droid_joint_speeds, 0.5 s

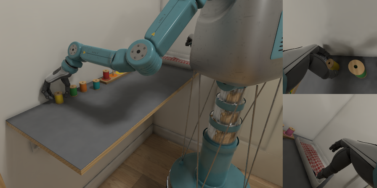R joints 15 8 -68 113 -58 -104 74, 381 -63 136, 46 -22 -86, 78 -36 51, 90, tips 16 -5 125, 21 99 125, 4 100 125. L joints -8 39 28 81 13 -61 54, 318 685 34, 6 0 -100, -29 -96 -2, 42, tips 15 -19 124, 21 -75 125, 4 -76 126. Torso joints 360. Base. Camera -520 757 461, 77 -43 -47, -48 -88 3

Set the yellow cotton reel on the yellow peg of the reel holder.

[0.00, 0.00, 0.00, 0.00, 0.00, 0.00, 0.00, 0.06, 0.000, 0.000, 0.000, 0.000, 0.000, 0.000, 0.000, 0.000, 0.000, 0.00, 0.00, 0.00, 0.00, 0.00, 0.00, 0.00, 0.74, 0.000, -0.009, 0.000, 0.000, 0.015, 0.000, 0.000, 0.018, 0.000, 0.000, 0.000, 0.000, 0.000]
